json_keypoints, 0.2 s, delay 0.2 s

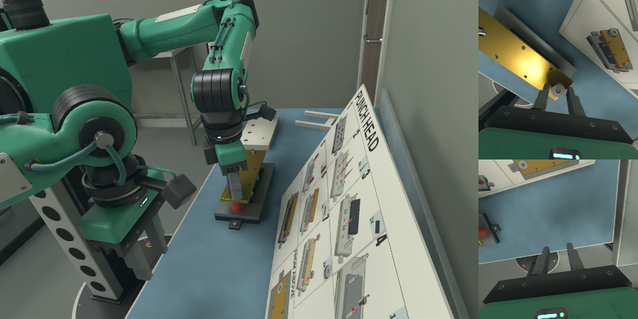R 477 -362 133, -1 -1 -100, -1 -100 1, 35. L 527 -134 80, 0 0 -100, 48 -88 0, 34. Base. Camera 708 -582 454, -29 79 -54, 96 26 -13
{"right": {"points": [477.5, -361.2, 252.6, 477.1, -334.8, 132.5, 476.5, -389.3, 132.8]}, "left": {"points": [526.9, -133.7, 200.3, 540.2, -157.9, 80.4, 513.9, -110.2, 80.2]}, "base": [0.0, 0.0, 0.000]}

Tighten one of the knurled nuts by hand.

{"right": {"points": [477.5, -361.3, 252.9, 477.2, -334.8, 132.7, 476.6, -389.3, 133.1]}, "left": {"points": [528.1, -132.8, 200.3, 543.1, -143.2, 80.3, 512.0, -124.3, 80.3]}}
